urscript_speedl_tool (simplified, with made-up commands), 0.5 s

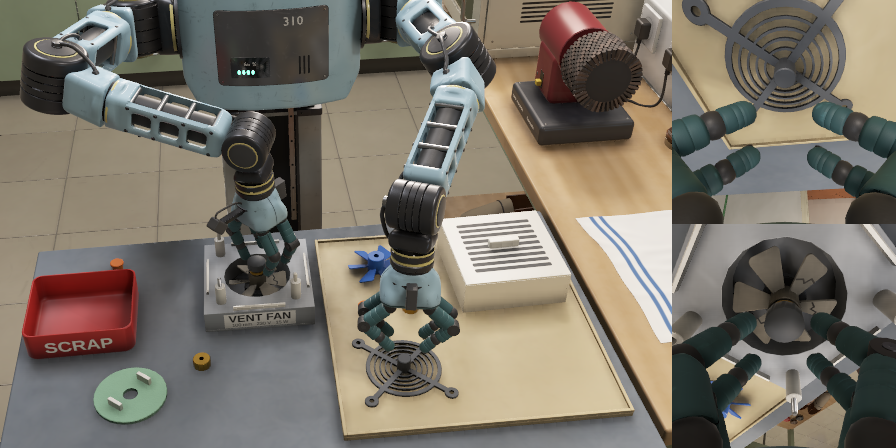R -110 906 1103, 6 100 6, -71 0 70, 39, tips 19 -28 131, 19 27 131, -19 27 131, -19 -27 131. L 103 910 900, -2 98 -21, 100 1 -5, 34, tips 19 25 109, 19 -25 110, -19 -25 110, -19 25 109. Base. Camera 977, 0 61 79, 100 0 0

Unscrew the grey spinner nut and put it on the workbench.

right: speedl(in_tool([0.005, -0.022, 0.000, 0.12, -0.01, 1.33]), a=5)
right: rq_move(202)
right: set_thumb([0.000, 0.017, 0.000])
right: set_index([0.000, -0.015, 0.000])
right: set_middle([0.000, -0.014, 0.001])
right: set_ring([0.000, 0.015, 0.000])
left: speedl(in_tool([0.000, 0.000, 0.000, 0.00, 0.00, 0.00]), a=5)
left: rq_move(177)
left: set_thumb([0.000, 0.000, 0.000])
left: set_index([0.000, 0.000, 0.000])
left: set_middle([0.000, 0.000, 0.000])
left: set_ring([0.000, 0.000, 0.000])
set_base([0.000, 0.000, 0.000])
